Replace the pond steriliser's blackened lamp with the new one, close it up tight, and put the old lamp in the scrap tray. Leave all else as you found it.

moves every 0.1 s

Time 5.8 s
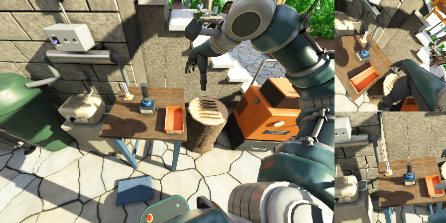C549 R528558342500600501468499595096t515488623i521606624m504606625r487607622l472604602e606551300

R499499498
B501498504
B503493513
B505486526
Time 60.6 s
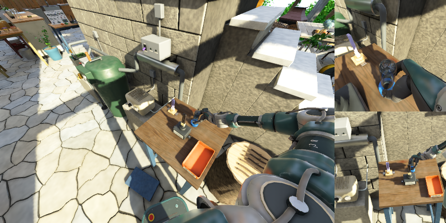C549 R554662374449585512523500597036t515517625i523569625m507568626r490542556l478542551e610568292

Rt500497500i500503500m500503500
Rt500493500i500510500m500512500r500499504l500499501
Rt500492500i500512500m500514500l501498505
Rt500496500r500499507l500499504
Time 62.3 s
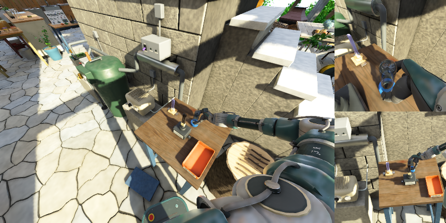C549 R554662373449585512523501597057t515511625i523582625m507583626r490540566l479539559e612573288

Re501508495
R498498500501500500500e501511494
Re501511493
Re501511493
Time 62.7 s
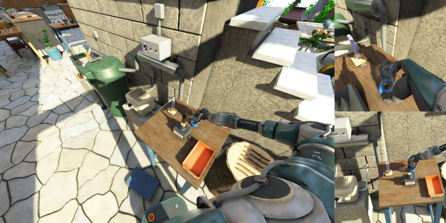C549 R554662374449585512523500597057t515511625i523582625m507583626r490540566l479539559e613577285

R499499499e501512492
Re500512493
Re500512492
Re499514492
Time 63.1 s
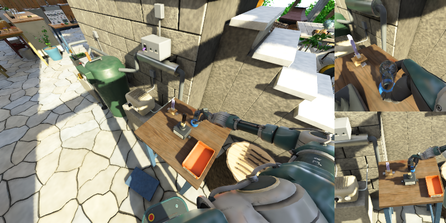C549 R554662374449585512523500597057t515511625i523582625m507583626r490540566l479539559e613582282

R499499499e499515491
Re498517490
R498498499501499500500e497519489
Re496521488
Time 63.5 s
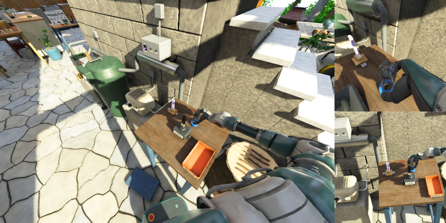C549 R554662374449585512523500597057t515511625i523582625m507583626r490540566l479539559e612590277

R499499499e494524487
R499499500e492527486
Re489529485
R501498499e491521488
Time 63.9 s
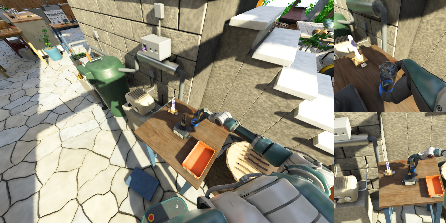C549 R554662374448585512523501597057t515511625i523582625m507583626r490540566l479539559e609601271

R504496497
R509493496
R515489495
R518485494
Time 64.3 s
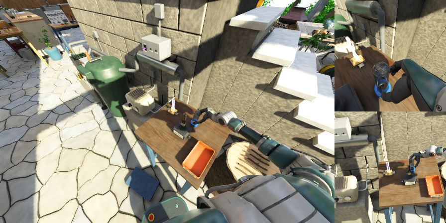C549 R560659372449585512523500597057t515511625i523582625m507583626r490540566l479539559e611599268

R518478494
R513476489502502503500
R506478481504505508500
R497483469507509516500
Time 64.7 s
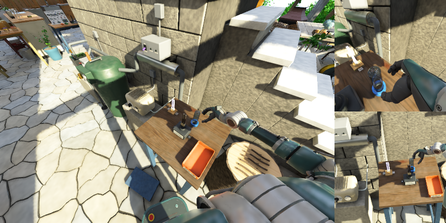C549 R565649367443580519528498596057t515511625i523582625m507583626r490540566l479539559e617590262

R489487459511514523500
R485488459512515524500
R482487469510512519500
R472488478509511518500e457544455
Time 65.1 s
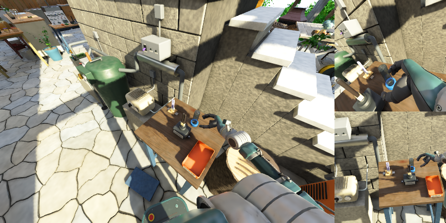C549 R557643353427554542548495588057t515511625i523582625m507583626r490540566l479539559e606609235

R458489479510513522500e440549456
R455489480510513521500e435543461
R466491485508509515500e445528473
R481495491505505509500e466514485
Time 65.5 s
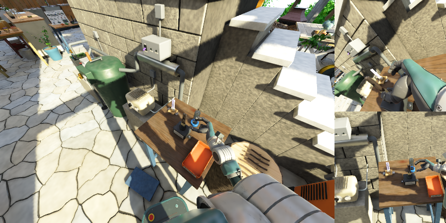C549 R542638347425530559561499579057t515511625i523582625m507583626r490540566l479539559e581627218

R492499497
R498500500500500501500
hold
hold
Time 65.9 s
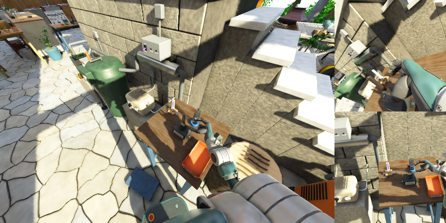C549 R540638346425526560563500578057t515511625i523582625m507583626r490540566l479539559e577628216

hold
hold
R498500501
hold
hold
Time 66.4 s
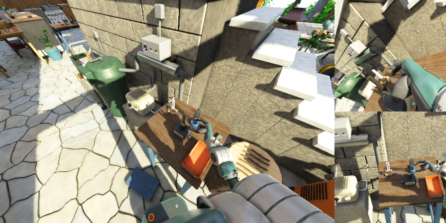C549 R540638346425526560562500578057t515511625i523582625m507583626r490540566l479539559e577629217

hold
R489503507500501500500t500502500i500497500m499497500
R479506514500502500500t500508500i500492500m499491500
R474507517t500511500i500488500m500487500
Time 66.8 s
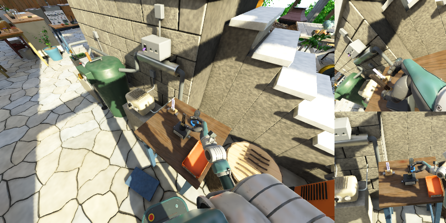C549 R534640350425526561564500577046t515516625i523576625m506577626r490540566l479539559e570633219

R476507516500501500500t500511500i500490500m500492500
R486504510t500504500i500495500m500494500
Rt500504500i500498500
R500500499t500503499i500498500m500497499
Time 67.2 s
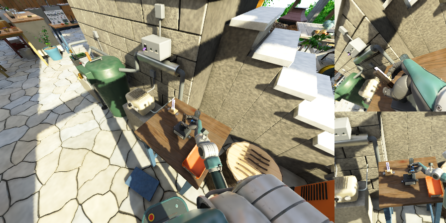C549 R529641354426526562564500577030t515523625i523569625m506569626r490540566l479539559e563637224

Rt500509498i500495499m500495498r500500498l500500498
Rt500501500i501500500m500500499r501500500l500500501
Ri500502500m500502500r500500501l500500501
Rt500502501i500497501m500497501r500500501
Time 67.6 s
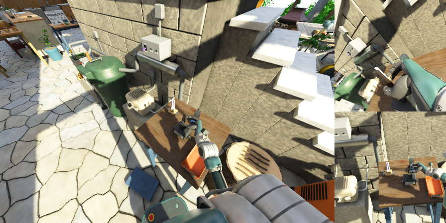C549 R529641354426526562564500577027t515526624i524568625m506568625r490540566l479539560e563637224

Rt500504500i500496500m500497501
Rt500505500i500495500m500496500
Rt500505500i500494500m500495500
Rt500504500m500495500
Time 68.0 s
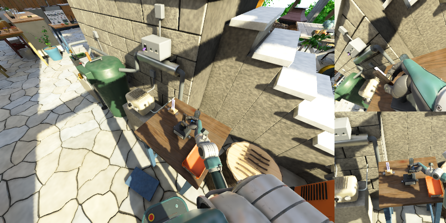C549 R529641354426526562564500577014t515532625i524561626m506561625r490540566l479539560e563637224

Rt500505500i500494500m500495500
Rt499505500i500494500m500495500
Rt499500500i500494500m500495500
Ri500497500m500495500
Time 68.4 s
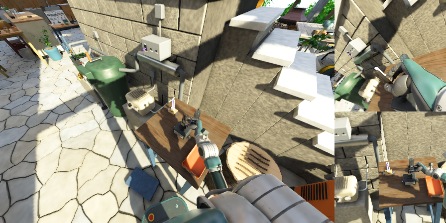C549 R530641354426526562564500577007t515534625i524555626m506556626r490540566l479539560e563637224

Rt500504499i499497499m500499500
Rt502523492i497490496m499493496r500500498l500500498
Rt505539481i496482491m499485490r500500497l501500497
Rt507547471i494476487m498479486r500500497
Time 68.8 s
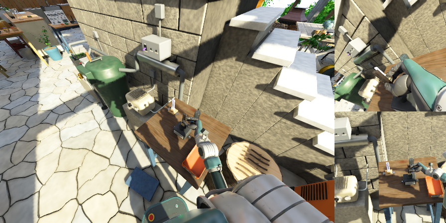C549 R529641354426526562564500577003t516536624i526554626m506554625r490540564l479539558e563637224

Rm499480487r500500497l501501497
R499497498501500500500i491479489r500500497
R500496499t506545472i493477488r500500497l500500498
R500493499r500500497l500500498
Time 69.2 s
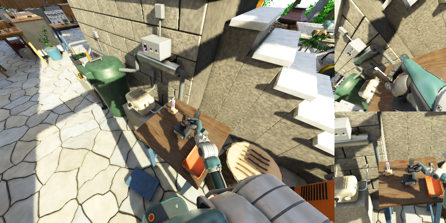C549 R529641354426525562565500576002t515537624i523554625m506554625r490540560l479540555e562637223

R500489498500500499500
R500481498r500501497l500501498
R500477498
R500479496500497497500t507542474i494475487m498478486l500501498
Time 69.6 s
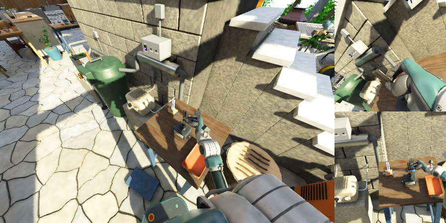C549 R530634354427526563565500576001t515539623i523554626m506555625r490541557l479540552e561637224

R502482493501494492500r499501499
R505490487501489485500
R507502481502484477500
R509510477503480473500i494476487r500502499l500501500
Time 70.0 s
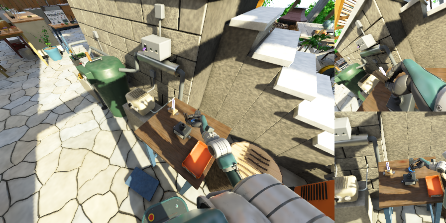C549 R533632347426545549547482587001t515539624i524554626m507555625r490542557l478541551e581629224

R509513476502479472500
R507513476502480472500
R506513477503480472500
R507513477503479472500e547438522
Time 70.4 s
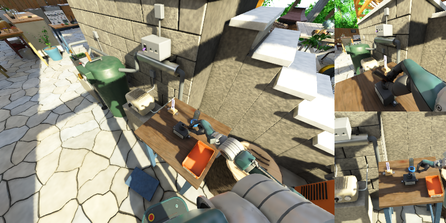C549 R537638336439573530507467594001t515539623i523554626m507555625r490543556l478542551e608606229

R507513476502479471500e539439524
R507514476502480471500e528446524
R507514476502480472500e519454522
R506514476503480472500e513465516
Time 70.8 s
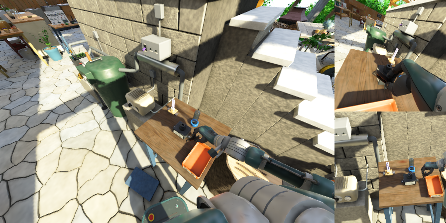C549 R543645325469593519464470588001t515539623i523554626m507555625r490543556l478542551e621583239

R506515475503480472500e507477511
R507515475503480472500e503487506
R508515475503480472500e500496501
R506514478502482475500e500502499
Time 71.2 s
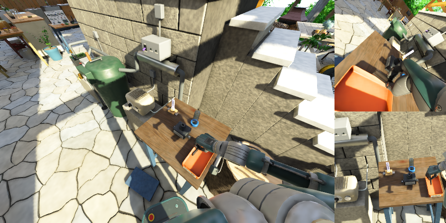C549 R548652315504598519431490572001t515539623i523554626m507555625r490543556l478542551e622577241

R504510483501487481500e499505498
R503506490501492489500e498504497
Rt507541475m497477485
R499501499500499499500
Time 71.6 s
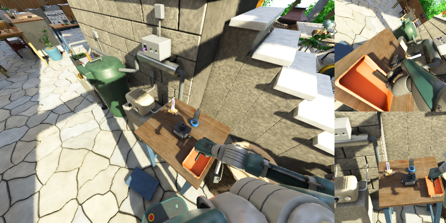C549 R549654311516597521423499564001t515539624i523554626m507555625r490543556l478542551e622579240

hold
hold
R499511500498501500500e498509498
R500523501497502501500e495518496
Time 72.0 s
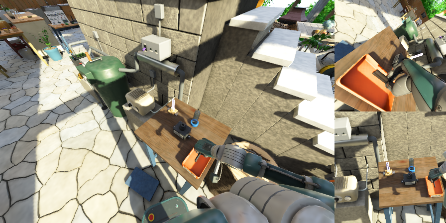C549 R549658311516597519424501564001t515539624i523554626m507555625r490543556l478542551e622581240

R500526501498502502500
R500523500498501502500
R499518499
R499513500
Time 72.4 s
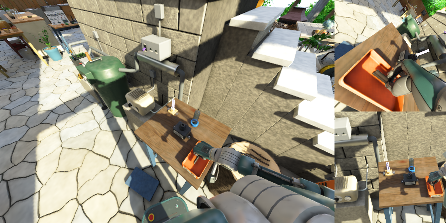C549 R549667311514598516424501565001t515539624i523554626m507555625r490543556l478542551e619587240

R499507500
hold
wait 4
R500500500
hold
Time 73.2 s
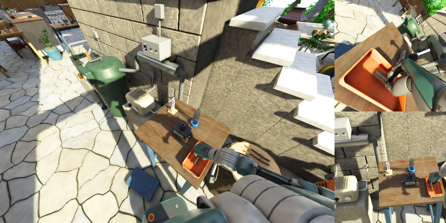C549 R550668311514598516424500565001t515539624i523554626m507555625r490543556l478542551e619588240

hold
R499499500
Rm498476484
Rt503523491i498487495m498487493
Rt501500500i500499500m501500500
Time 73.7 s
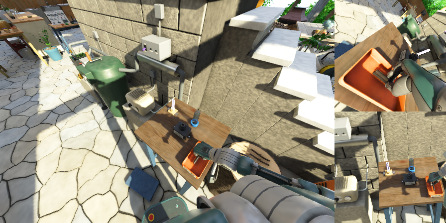C549 R550668311514598516424500565002t515538624i524554626m505555625r490543556l478542551e619588240

Rt500499500i499501500m502501500
Rt500499500i499501500m501501500
Rt500499499i499502499m500501499
Rt500499499i500502499m500502499
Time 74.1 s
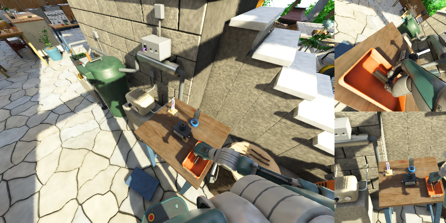C549 R550668311514598516424500565007t515535624i523556626m506558626r490543556l478542551e619588240

Rt500493499i500509499m500508499r500498503l501498502
Rt500487500i500513500m500513500r500499503l500499503
Rt500490501i501511500m500510500r500498506l500498505
Rr500500504l500499504
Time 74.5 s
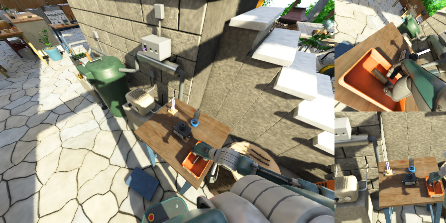C549 R550668311514598516424500565030t515525624i523569625m507569625r490541560l478540554e619588240

Rr500500502
Rr500500502l501500502
Rr500500502
Rr500500502l500500502
R499498500r500500502
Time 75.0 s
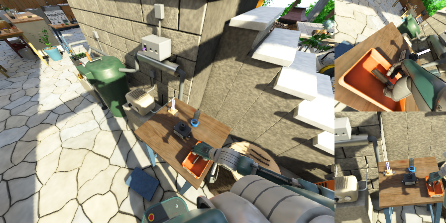C549 R550668311514598516424500565033t515523624i524570625m507570625r490541564l478539559e619588240

R499494500l500500501
R498484499r500499501
R498472499r500499501
R497466506500503501500e502493495
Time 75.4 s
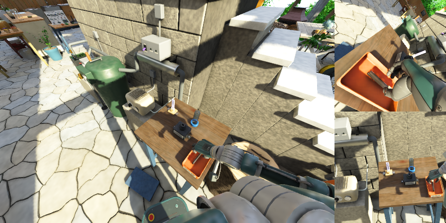C549 R550659312514598516425500566033t515523624i524570625m507570625r490540566l478539559e621584240

R494465517500507503500e494514493
R489470531499512506500e492525508
R486479543499517509500
R485486551499520510500
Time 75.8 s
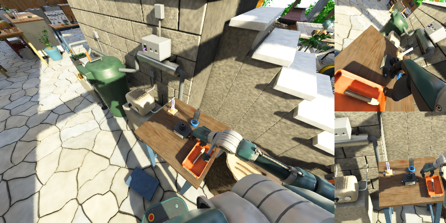C549 R545648327506599513441494580033t515523624i524570625m507570625r490540566l478539559e617593244

R484487553499520510500
R483486552500521511500
R484486551500521511500
R484488551500521511500
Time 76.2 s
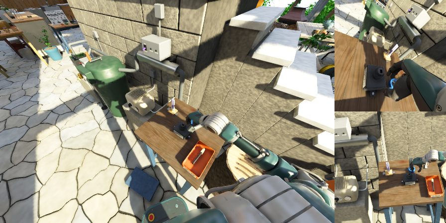C549 R537642349494599511470488595033t515523624i524570625m507570625r490540566l478539559e608607260

R484492551500522511500
R485499550500524512500
R486505549500525513500
R486512547500526514500
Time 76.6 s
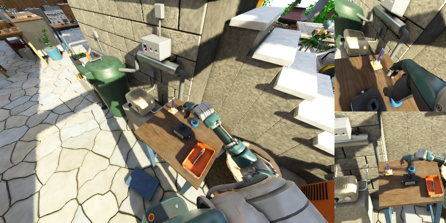C549 R530643371479597514508487599033t515523624i524570625m507570625r490540566l478539559e588622274

R487519547500528514500
R487524546500529515500
R487525546500529515500
R489522539500526513500
